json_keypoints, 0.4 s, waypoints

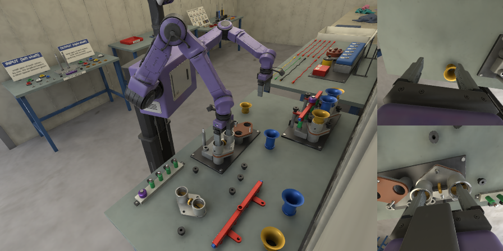R 379 -103 123, 0 0 -100, -27 -96 0, 78. L 468 381 141, 0 0 -100, -27 -96 0, 78. Base. Camera 634 -841 781, -41 70 -59, 89 44 -10
{"right": {"points": [378.7, -102.1, 243.4, 391.7, -55.5, 123.2, 365.7, -149.8, 123.7]}, "left": {"points": [468.5, 380.5, 261.2, 454.8, 333.3, 141.2, 481.5, 427.8, 141.2]}, "base": [0.0, 0.0, 0.000]}

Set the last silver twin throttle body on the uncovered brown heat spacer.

{"right": {"points": [398.1, -151.3, 283.4, 399.9, -103.0, 163.2, 396.8, -200.7, 163.6]}, "left": {"points": [468.2, 380.1, 261.5, 454.5, 332.9, 141.5, 481.2, 427.5, 141.5]}}
